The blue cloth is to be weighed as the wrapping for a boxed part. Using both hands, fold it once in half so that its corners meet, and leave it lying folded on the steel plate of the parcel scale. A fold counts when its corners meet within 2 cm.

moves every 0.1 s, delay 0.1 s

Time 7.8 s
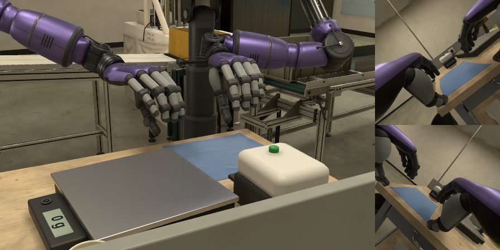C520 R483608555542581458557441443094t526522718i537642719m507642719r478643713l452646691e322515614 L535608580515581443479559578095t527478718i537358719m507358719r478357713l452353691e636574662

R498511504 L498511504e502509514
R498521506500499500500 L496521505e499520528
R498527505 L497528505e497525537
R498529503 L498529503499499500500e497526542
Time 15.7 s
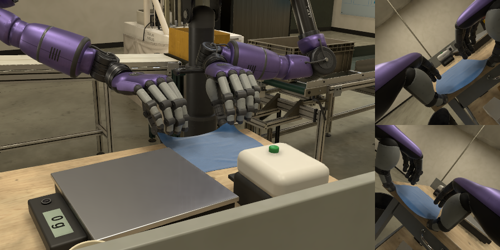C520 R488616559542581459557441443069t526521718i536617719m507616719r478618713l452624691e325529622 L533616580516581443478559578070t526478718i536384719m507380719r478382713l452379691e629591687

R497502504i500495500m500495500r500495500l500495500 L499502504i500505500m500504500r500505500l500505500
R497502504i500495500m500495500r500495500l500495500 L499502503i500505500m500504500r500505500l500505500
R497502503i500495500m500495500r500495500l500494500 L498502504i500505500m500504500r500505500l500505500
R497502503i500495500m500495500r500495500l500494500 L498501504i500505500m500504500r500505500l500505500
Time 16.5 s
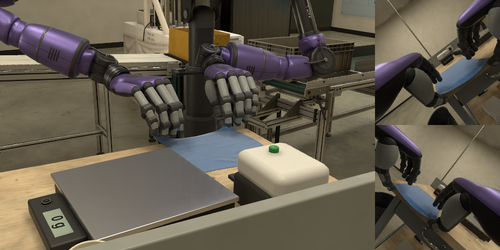C520 R487618560542581459557441443057t526521718i536604720m507604719r478605713l452610691e324529623 L532618582516581443478559578059t526478718i536396719m507390719r478395713l451392691e629591688

R496502503i500494500m500495500r500495500l500495500 L499502504i500505500m500504500r500505500l500505500
R496502503i500494500m500495500r500495500l500495500 L498502504i500505500m500504501r500505500l500505500
R497502503i500494500m500495500r500495500l500494500 L498501504i500505500m500504501r500505500l500505500
R497502503i500494500m500495500r500495500l500494500 L499501503i500506500m500505500r500505500l500505500
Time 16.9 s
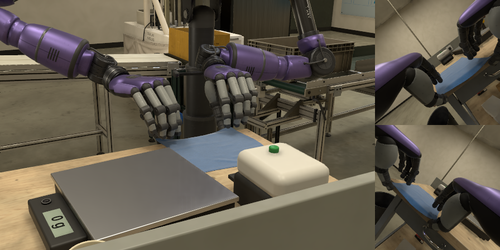C520 R486619561542581459557441443050t526521718i536597720m507598720r478599713l452603691e324528624 L532619583516581443478559578053t526478718i536402720m507395720r478401713l452398691e628592689

R497502503i500494500m500495500r500495500l500494500 L499501503i500506500m500506500r500505500l500505500
R497501503i500494500m500494500r500495500l500494500 L499501503i500506500m500506500r500505500l500505500
R497501502i500494500m500494500r500495500l500494500 Li500506500m500505500r500505500l500505500
Rt500519499i500497499m500499499r500495500 Lm500506500r500505500l500505500
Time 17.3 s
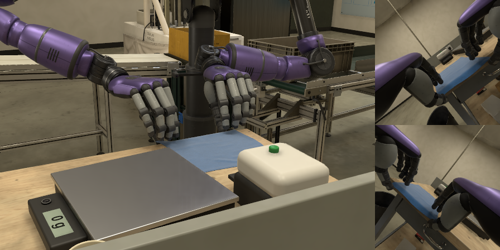C520 R485619562542581459557441443044t526521718i536591720m507592720r478593713l452596691e324528624 L532620584516581443478559578047t526478718i536408720m507401720r478407713l452404691e628592689

Rt501531497i500491497m500497498 Li500499500m500506500r499500500l500499500
Rt500520500i500499500m500498500 Lt500480499i500500499m500502499r500498500
R499499501t500512500 L500498501t501468497i500505497m500503498
R499494501t499506501i501512503m500503501r500504500l500504500 L500493501t500481500i500498500m500501500r500499500
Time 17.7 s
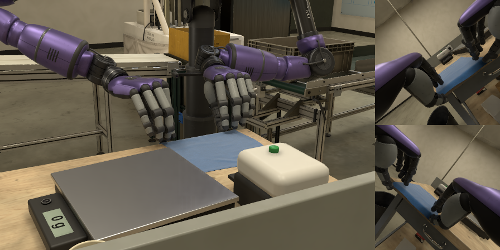C520 R485620562542581459557441443011t527546716i536579717m507588718r478588713l452592691e324528624 L532620584516581443478559578039t526475718i536411720m507408720r478409713l452405691e628592689

R499488500t500510500i501508501 L500488499t500489501i500497501m500502501r500501500l500501500e505495491
R501482496t500510500i501507501l500503500 L502482496t499495502i500499502m500503501r500504500l500504500e506493488
R503479492t500509500i501507501 L504480492t500491500m500504500e506493488
R504481489t500508500i501508501 L505481489t500489500e506493488
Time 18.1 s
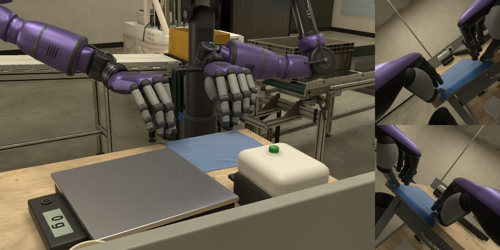C520 R486614560542581458557441443004t527556718i536583718m507591719r478592713l452596691e323524620 L533614583516581443478559578013t526450718i537411720m507410720r478410713l451407691e629591686

R504485490t500507500 L505484489t500490500i500497500m500498500r500497500l501497500e507493488
R502491494t500507500 L503491494t500491500
Rt500506500 L500497499t500491500
Rt500506500 Lt500492500l500499500
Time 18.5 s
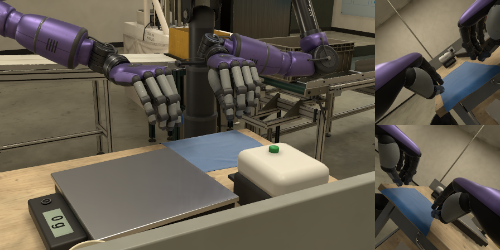C520 R488609556542581459558442443000t527565718i537590719m507591719r478592713l452596691e324522617 L535609579515581444478558578002t527437718i536410719m507410720r478408713l452405691e630589683

Rt500505500 Lt500493500
Rt499498500i500507500m500507500r500507500l500507500 L499500502t500500499i500494500m500493500r500493500l500493500
R499500504t499488500i499507499m500516500r500511499l500513500 L498500503t500511500i500487501m500485500r500489499l500486500
R498501507t500480500i500522500m500521500r500521500l500521500 L496500506t500520499i500479500m500485499r500479500l497480500
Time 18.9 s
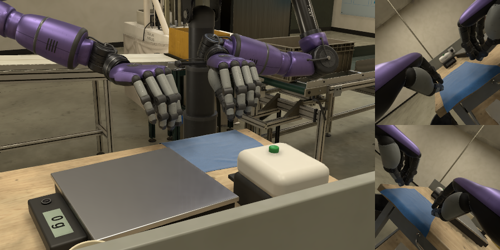C520 R488608556542581459557441443000t526568718i537594719m507594719r478596713l452599691e323522617 L534609579516581443478559578000t527432718i537406720m507406719r478405713l452401691e629589684

R497501509t500475500i500528501m500522500r500524500l501518500 L495500507t500525500i500475500m500483499r500476500l497476500
R498501508t500473500i500531501m500523500r500527500l501521500 L495501507t500527500i500474499m500481499r500473500l501479501
R498502507t500473500i500526500m500525500r500518500l500524501 L496502505t500527500i500472499m500476500r500482500l502477500
R498502506t500479500i500520500m500521500r500522500l500525500 L497502505t500521500i500478500m500472501r500478500l502482499
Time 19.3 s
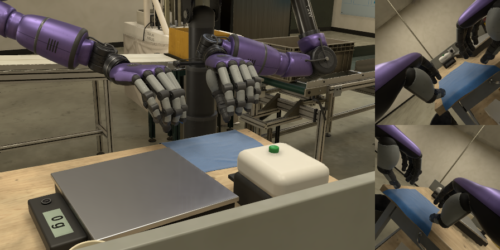C520 R487609559542580458557441444061t526538718i537626720m507623719r478626713l452625692e323523619 L532609581516581443478559578057t527462718i537376719m507382718r478375713l451373692e628591685

R498502506t500488500m500515500l500517499 L497501505i500487500l500485499
R498502507m500507500r500510500 L497501505l500491500
R498502506 L497501505l500495500
R498502505 L497502504
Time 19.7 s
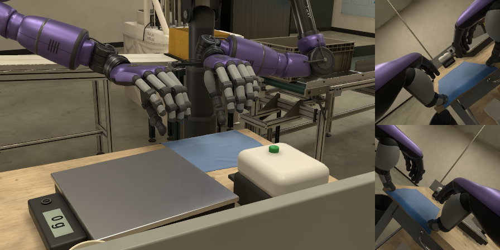C520 R487610562542580458557441443094t526522718i537642720m507642719r478643713l452646691e323524620 L531610583516581443478559578094t527478718i537358719m507359719r478357713l451354691e627591686

R498503505 L497502504
R498503506 L498502504e504497496
R498503506 L498502504
R498503505 L498503504
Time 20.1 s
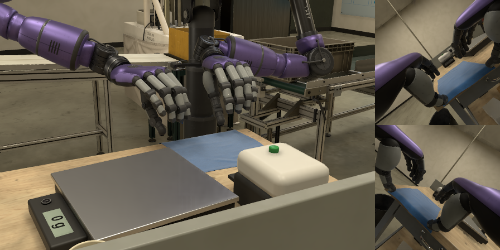C520 R487611564542581458557441443094t526522718i537642720m507642719r478643713l452646691e323525622 L530611584516581443478559578094t527478718i537358719m507358719r478357713l452353691e626591686

R498503504 L498504504
R498503504 L498503503
R498504504 L498503503
R499504503 L498503503
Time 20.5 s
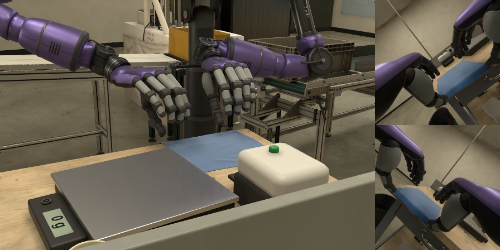C520 R487612565542581458557441443094t526522718i537642720m507642719r478643713l452646691e323525623 L530612585516581443478559578094t527478718i537358719m507358719r478357713l452353691e626592687

R499504503 L498504503
R498505503 L498504502
R498505503 L499504502
R498505502e505508496 L499504502
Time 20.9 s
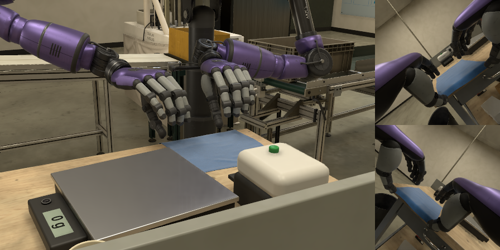C520 R487615566542581459557441443094t526522718i537642720m507642719r478643713l452646691e323527624 L529615586516581443478559578094t527478718i537358719m507358719r478357713l452353691e625593688

R498505502 L499505502
R499506501 L500505501
R499507502 L500506501
R499506502 L499506501499500500500e506497496
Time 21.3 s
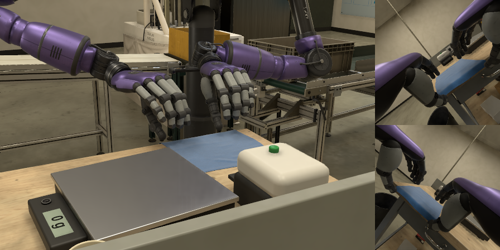C520 R487617566542581458557441443094t526522718i537642720m507642719r478643713l452646691e324529625 L529617586516581443478559578094t527478718i537358719m507358719r478357713l452353691e626593689

R498507502 L499507501
R498508501 L499507501
R499508501 L500507501
R499508501 L500508501
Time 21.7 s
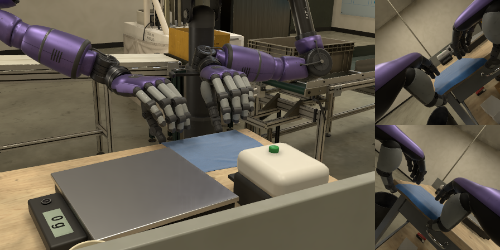C520 R487620566542581458557441443094t526522718i537642720m507642719r478643713l452646691e325531627 L529620586516580442478560577094t527478718i537358719m507358719r478357713l452353691e626593689

R499509500 L500510500
R500511498 L501511499
R501511497 L502510497
R501510495 L502510495e507496494
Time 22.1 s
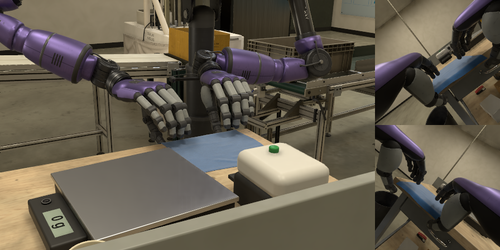C520 R487624565542581458557441443094t526522718i537642720m507642719r478643713l452646691e325534628 L529625585516580443478560577094t527478718i537358719m507358719r478357713l452353691e626593690

R502508493 L503508493
R503506491 L504506491
R503503491 L505503490
R504500491499500500500 L505500490
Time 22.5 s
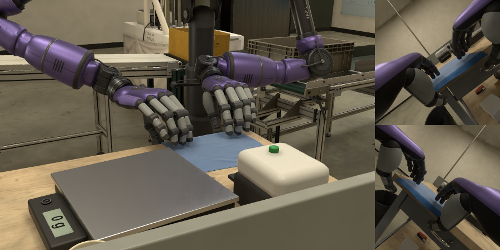C520 R489629562542581459557441443094t526522718i537642720m507642719r478643713l452646691e328539629 L531629582516580443478560577094t527478718i537358719m507358719r478357713l452353691e627593689

R504496491 L504495492
R502493494 L503491494
R500488497 L502488496e506494490
R500487499 L501488499
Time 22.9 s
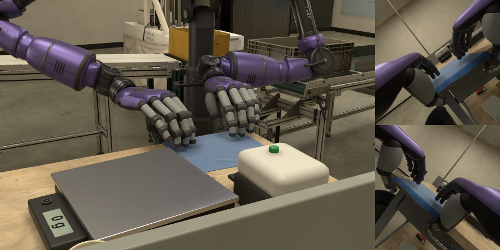C520 R491627558542581458558441443094t526521718i537642720m507642719r478643713l452646691e328539627 L533627577516581443478559577094t527478718i537358719m507358719r478357713l452353691e629591687

R500487500 L500487500
R499487500e503497486 L500486500
R499486500e502496486 L499486500
R500487500t500502500 L500487500t499499500
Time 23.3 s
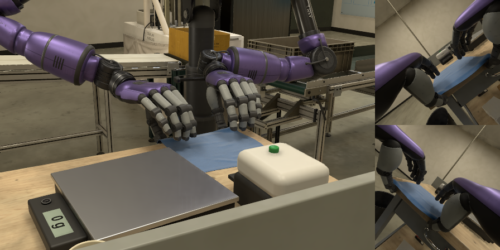C520 R491621557542581458557441444096t526520718i537642720m507642719r478643713l452646691e327535623 L533621577516581443478559578095t527479718i537358719m507358719r478357713l452353691e629590686

R499487500t500503499 L500486500
R499486500 L500486500t499498500e504495491
R499487500t499504499 L500487500
R500489500t499504500 L499488500t500497500
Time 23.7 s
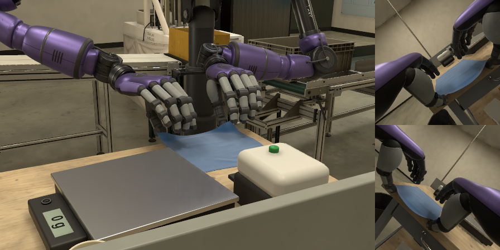C520 R491616557542581458557441443095t527520717i537642720m507642719r478643713l452646691e326532621 L534616577516581443478559577096t526480718i537358719m507358719r478357713l452353691e629590684

R499494501t500501500 L499493501
Rt500499501 Lt501500500
R499499502 Lt500501500
hold
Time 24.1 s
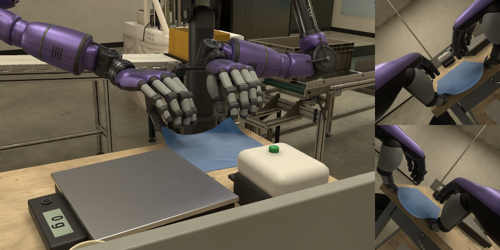C520 R491613557542581458558441444093t526522718i537642720m507642719r478643713l452646691e326530620 L534613577516581443478559577093t526477718i537358719m507358719r478357713l452353691e629590683

hold
hold
R497501502t500505500i500495500m500495500r500495500l500495500 L499500502t500495500i500505500m500505500r500505500l500505500
R496502503 L499501504
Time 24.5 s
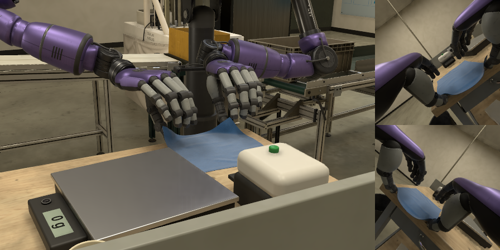C520 R491613557542580458557441444093t526522718i537641720m507641719r478642713l452645691e326530620 L534613577516580443478559577093t526477718i537359719m507359719r478358713l452354691e629590684

R496502503i500495500m500495500r500495500l500495500 L499501504i500505500m500505500r500505500l500505500
R497502503t500504500i500495500m500495500r500495500l500495500 L498501504t500496500i500505500m500505500r500505500l500505500
R497502503t500504500i500495500m500495500r500495500l500495500 L498502503t500496500i500505500m500505500r500505500l500505500
R497502503t500504500i500495500m500495500r500495500l500495500 L499502503t500496500i500505500m500505500r500505500l500505500
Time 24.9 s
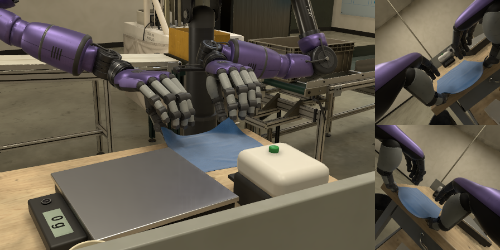C520 R491613558542580458557440444081t526528718i537635720m507635719r478636713l452639691e326530621 L533614578516580443478559577081t526472718i537365719m507365719r478364713l452361691e629590684

R497502503t500504500i500495500m500495500r500495500l500495500 L499501504t500496500i500505500m500505500r500505500l500505500
R497502503t500504500i500494500m500495500r500495500l500495500 L499501504t500496500i500505500m500505500r500505500l500505500
R496502503t500505500i500494500m500495500r500495500l500495500 L499501503t500496500i500505500m500505500r500505500l500505500
R496502503t500505500i500494500m500495500r500495500l500495500 L499501503t500496500i500505500m500505500r500505500l500505500
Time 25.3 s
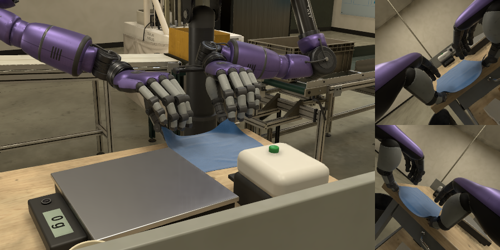C520 R490614559542580458557440444068t526533718i537627720m507628719r478629713l452632691e325530621 L533615579516580443478559577069t527467718i536372719m507373719r478371713l451368691e628591685

R497502503t500505500i500494500m500495500r500495500l500495500 L499501504t500496500i500505500m500505500r500505500l500505500
R497502503t500505500i500494500m500495500r500495500l500495500 L499501504t500495500i500505500m500505500r500505500l500505500
R497502503t500505500i500494500m500495500r500495500l500495500 L499501503t500495500i500505500m500505500r500505500l500505500
R496502502t500505500i500494500m500495500r500495500l500495500 L498502503t500495500i500505500m500505500r500505500l501505500
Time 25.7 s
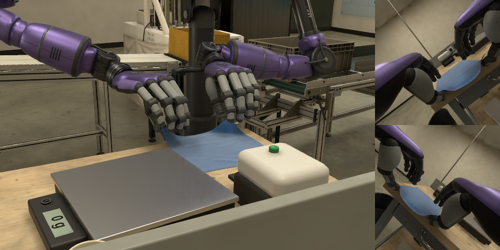C520 R489615559542580458557440444055t527539718i537620720m507621719r479622713l452626691e325529622 L533615580516580443478560577057t527462718i536378719m507379719r478377713l451374691e628591686

R496502502t500506500i500494500m500495500r500495500l500495500 L498502504t500495500i500505500m500505500r500505500l501505500
R497501503t500506500i500494500m500495500r500495500l500495500 L499501504t499495500i500505500m500505500r500505500l500505500e505496495
R497501504t500506500i500494500m500495500r500495500l500495500 L499501504t499495500i500505500m500505500r500505500l500505500e505496495
R497502503t500506500i500494500m500495500r500495500l500495500 L499501503t500495500i500505500m500505500r500505500l500505500
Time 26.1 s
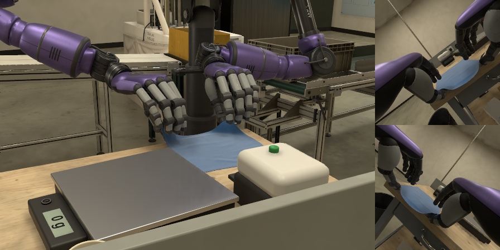C520 R488616560542580458557440444042t527546718i537612720m507615719r479616713l452619691e325529622 L532616581516580442478560577045t526456718i536385719m507385719r478384713l452380691e628591686

R497503503t499506500i500494500m500495500r500495500l500495500 L499502503t500495500i500505500m500505500r500505500l500505500
R497502503t499506500i500494500m500495500r500495500l500495500 L499501504t500494500i500505500m500505500r500505500l500505500
R496501503t500506500i500494500m500495500r500495500l500495500 L499501504t500494500i500505500m500505500r500505500l500505500
R496501503t500506500i500494500m500495500r500495500l500495500 L498501504t500494500i500505500m500505500r500505500l500505500
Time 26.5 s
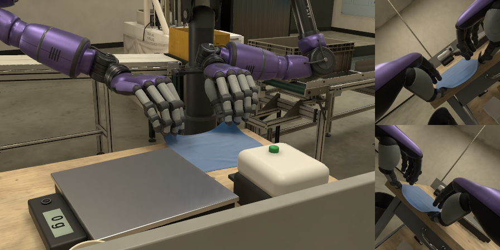C520 R487617561542580458557440444029t526552718i537606720m507610719r479611713l452614691e324529623 L532617582516580443478560577034t526450718i536390719m507391719r478389713l452386691e628591687

R497502503t500506500i500494500m500495500r500495500l500495500 L498502503t500494500i500505500m500505500r500505500l500505500
R497502503t500506500i500494500m500495500r500495500l500495500 L499501503t500495500i500505500m500505500r500505500l500505500
R497502503t500506500i500494500m500495500r500495500l500495500 L499501504t500494500i500505500m500505500r500505500l500505500
R497502503t500506500i500494500m500495500r500495500l500495500 L499501504t500495500i500505500m500505500r500505500l500505500
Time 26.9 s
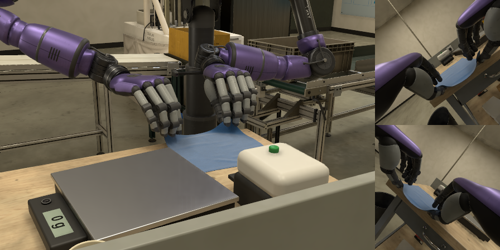C520 R486618562542580458557440444015t527560718i537598720m507603719r479604713l452607691e324528623 L532618583516580443478560577021t527443718i536396720m507397719r478396713l452392691e628592688

R497502503t500506500i500493500m500495500r500495500l500495500 L499502504t500494500i500505500m500505500r500505500l500505500
R496502503t500506500i500493500m500495500r500495500l500495500 L499502503t500494500i500505500m500505500r500505500l500505500
R497502503t500506499i500493499m500495500r500495500l500495500 L499501503t500494500i500506500m500505500r500505500l500505500
R497502503t500506499m500495500r500495500l500495500 L498501504t499494500i500506500m500505500r500505500l501505500
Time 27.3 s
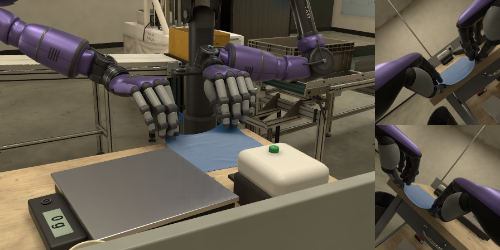C520 R485619562542580458557440444001t527566718i537591721m507597719r479598713l451601691e324528624 L531619584516580443478560577007t527436718i536403720m507403719r478402713l451399691e628592689

R497502503t500507499m500495500r500495500l500495500 L498501504t499494500i500506500m500505500r500505500l501505500
R496502503t500502499m500495500r500495500l501495500 L499501503t500494500i500506500m500505500r500505500l500505500
Rm500495500r500495500l501495500 Lt500494500i500506500m500505500r500505500l500505500
Rt501508498i499493498m500499499r500496500 L499500502t500493499r500505500l500504500
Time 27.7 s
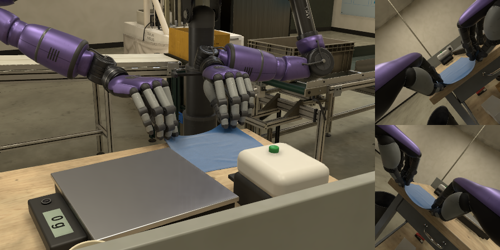C520 R485619563542580458557440444000t526567718i537590720m507590720r479591713l452594691e323528624 L531620586516580443478560577000t526431719i537408721m507410720r478409713l452406691e628592689

Rt502523493i498487495m500497497 Lt501490497i500508498m500502499
Rt504535487i498481492m500494496l500499500 Lt502475492i499514495m500506497
Rt504539485i498478491 Lt504463485i498521491m500509495
Rm500494497 Lt504459483i497523490m500509495
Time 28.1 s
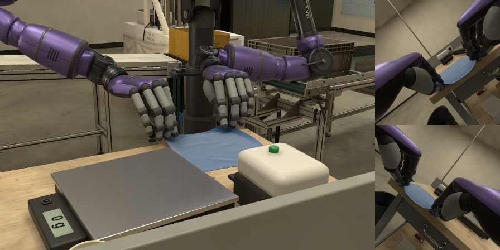C520 R485619563542580458557441444000t526571718i538591721m507588718r479589713l452592691e323528624 L531620586516580443478559577000t526430719i537408721m507413719r478412713l452408691e627593689

Rt504536485
R499495501m501493497 L500495500
R500489500 L501488500
R501483497 L502482497t505462484e506493488
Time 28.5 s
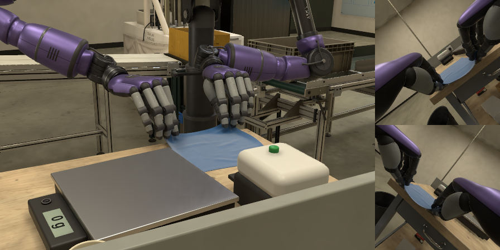C520 R485618563542580458557440444000t526572717i538592721m507589718r479589713l452592691e323527624 L531618585516580443478560577000t526428718i536407721m506413718r478412713l452408691e628592689

R502480494 L503480493
R503481490 L504481489
R504484489 L505484489
R503490493 L504489493
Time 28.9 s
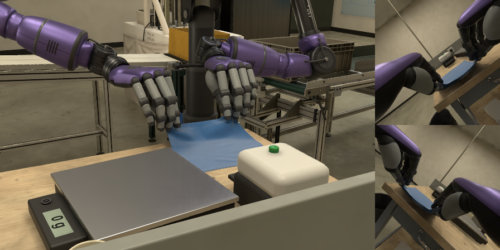C520 R487610559542581458558441443000t526572717i538592721m507589718r479589713l452592691e323523619 L533610582516581443478559578000t526428718i536407721m506413718r478412713l452408691e628591686

R501495498
L499499501
hold
hold
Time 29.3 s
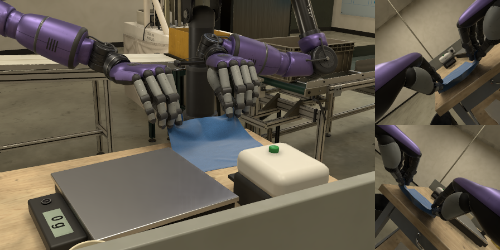C520 R487608558542581458558441444000t526572717i538592721m507589718r479589713l452592691e323522618 L534608580516581443478559578000t526428718i536407721m506413718r478412713l452408691e629590684

R498500501500500500500
hold
hold
hold
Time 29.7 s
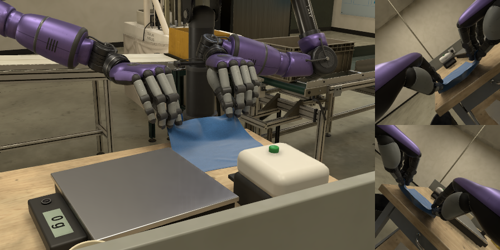C520 R487608558542581458558441444000t526572717i538592721m507589718r479589713l452592691e323522618 L534608580516580443478559577000t526428718i536407721m506413718r478412713l452408691e629590684

R499500502
Re504507495
hold
L500499501
hold
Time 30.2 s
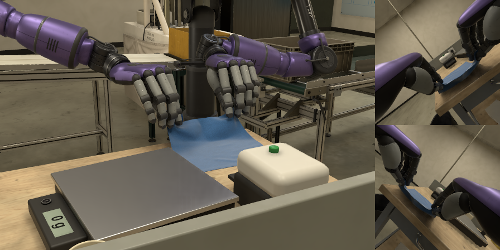C520 R488608558542581458558441444000t526572717i538592721m507589718r479589713l452592691e323522617 L534608580516580443478559577000t526428718i536407721m506413718r478412713l452408691e629590684

hold
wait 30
R501493495 L502492495e507493490
R505487487 L506485487
R508484479 L510483479
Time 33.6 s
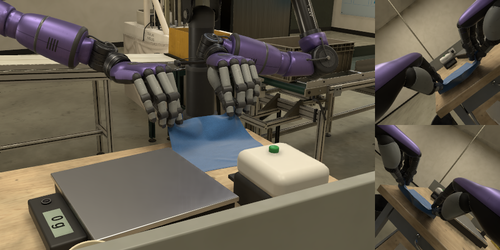C520 R489605555542581458558441444000t526572717i538592721m507589718r479588713l452592691e324521615 L535605577516580442478560577000t526428718i536407721m506413718r478412713l452408691e630588682

R511484474 L513484473e513487483
R513482468 L515482468e515484480
R515479464 L517479464e515483480
R514471464 L516473465e513482479
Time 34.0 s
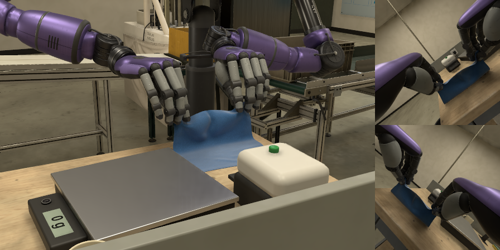C520 R494600542541582459558442443000t526572717i538592721m507589718r479588713l452592691e327523610 L541599565516581443478559578000t526428718i536407721m506413718r478412713l452408691e633585676

R512463468 L513465467e511481476
R506456471 L508457472499501500500e507480474
R501452474 L503452475499502500500e504480473
R496451475499500499500 L498451476499504500500e503477472
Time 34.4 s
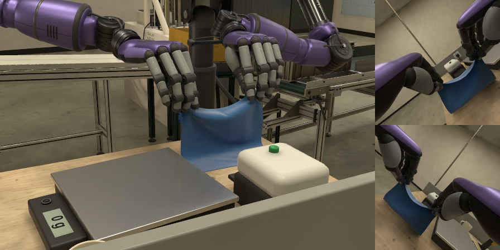C520 R499581527541582460559443443000t526572717i538592721m507589718r479588713l452592691e330515598 L546581549515582444479558579000t526428718i536407721m506413718r478412713l452408691e635575663

R490452474500500500500 L493453476500506499500e503475471
R484454473500500501500 L487454475501508499500e502473471
R478458473501500502500 L481457475502510500500e501472471
R471462474502501502500 L473460476502512500500e499472472
